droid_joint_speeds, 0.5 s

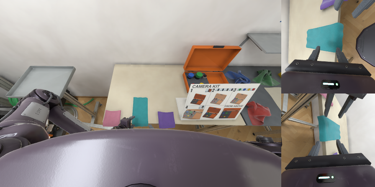R joints 6 43 -112 107 73 -12 -52, 223 -64 46, 79 40 -46, 50 -1 87, 55. L joints 57 37 -146 121 54 -50 -12, 276 55 53, 56 -39 -73, -79 3 -61, 55. Torso joints 833. Base. Head 0 60. Camera 119 1 727, 50 0 -87, 0 -100 0

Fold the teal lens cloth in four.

[-0.19, -0.17, 0.20, -0.33, 0.00, 0.23, 0.01, 0.50, -0.96, -0.03, 0.32, -0.48, 0.88, 0.77, -0.99, 0.50, -0.001, 0.000, 0.000, 0.000, 0.00, 0.00]
